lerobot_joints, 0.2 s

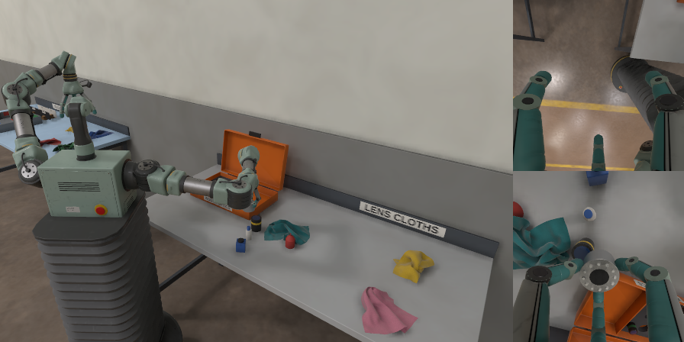R joints 107 109 -100 109 -135 122 90, 234 -601 142, -1 0 -100, 66 75 -1, 51, tips 0 -33 146, 30 18 146, -28 16 146. L joints 141 29 -118 65 -104 140 -112, 493 251 494, 0 0 -100, 0 -100 0, 142, tips 0 82 147, 71 -41 147, -71 -41 147. Torso joints 369. Base. Camera -1145 -650 966, 90 1 -43, 1 -100 1
{"right_j1.pos": 107.3, "right_j2.pos": 108.6, "right_j3.pos": -99.6, "right_j4.pos": 109.1, "right_j5.pos": -135.2, "right_j6.pos": 122.2, "right_j7.pos": 90.1, "right_grip.pos": 36, "right_thumb_x.pos": 0.0, "right_thumb_y.pos": -33.2, "right_thumb_z.pos": 146.1, "right_index_x.pos": 30.3, "right_index_y.pos": 17.9, "right_index_z.pos": 146.2, "right_middle_x.pos": -27.9, "right_middle_y.pos": 16.1, "right_middle_z.pos": 145.8, "left_j1.pos": 141.2, "left_j2.pos": 28.9, "left_j3.pos": -117.6, "left_j4.pos": 65.2, "left_j5.pos": -104.5, "left_j6.pos": 140.0, "left_j7.pos": -111.9, "left_grip.pos": 100, "left_thumb_x.pos": 0.0, "left_thumb_y.pos": 82.0, "left_thumb_z.pos": 146.6, "left_index_x.pos": 71.1, "left_index_y.pos": -41.1, "left_index_z.pos": 146.5, "left_middle_x.pos": -71.1, "left_middle_y.pos": -41.0, "left_middle_z.pos": 146.5, "t1.pos": 368.7, "forward.pos": 0.0, "left.pos": 0.0, "turn_left.pos": 0.0}

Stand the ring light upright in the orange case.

{"right_j1.pos": 109.4, "right_j2.pos": 98.0, "right_j3.pos": -105.0, "right_j4.pos": 106.3, "right_j5.pos": -130.2, "right_j6.pos": 115.9, "right_j7.pos": 99.4, "right_grip.pos": 25, "right_thumb_x.pos": 0.0, "right_thumb_y.pos": -15.6, "right_thumb_z.pos": 140.2, "right_index_x.pos": 8.1, "right_index_y.pos": 4.8, "right_index_z.pos": 136.7, "right_middle_x.pos": -7.0, "right_middle_y.pos": 4.3, "right_middle_z.pos": 137.0, "left_j1.pos": 141.2, "left_j2.pos": 28.9, "left_j3.pos": -117.6, "left_j4.pos": 65.2, "left_j5.pos": -104.5, "left_j6.pos": 140.0, "left_j7.pos": -111.8, "left_grip.pos": 100, "left_thumb_x.pos": 0.0, "left_thumb_y.pos": 82.0, "left_thumb_z.pos": 146.6, "left_index_x.pos": 71.1, "left_index_y.pos": -41.1, "left_index_z.pos": 146.5, "left_middle_x.pos": -71.1, "left_middle_y.pos": -41.0, "left_middle_z.pos": 146.5, "t1.pos": 368.7, "forward.pos": 0.0, "left.pos": -0.3, "turn_left.pos": 0.0}
